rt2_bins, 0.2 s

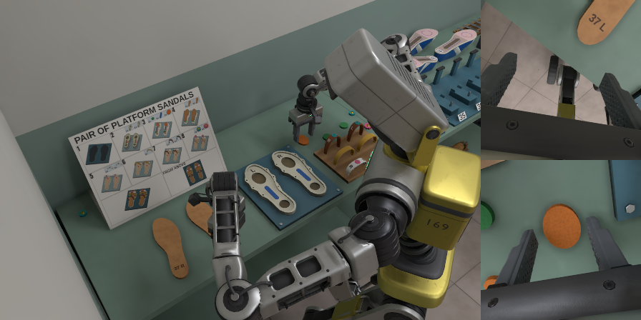R 384 -350 30, 0 0 -100, 55 84 0, 54. L 400 200 100, 0 0 -100, -5 -100 0, 90. Base. Camera 49 794 1060, 33 -64 -70, -90 -44 -3

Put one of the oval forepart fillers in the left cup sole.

0 128 128 120 128 128 128 131 128 128 128 128 128 128 46 128 128 128
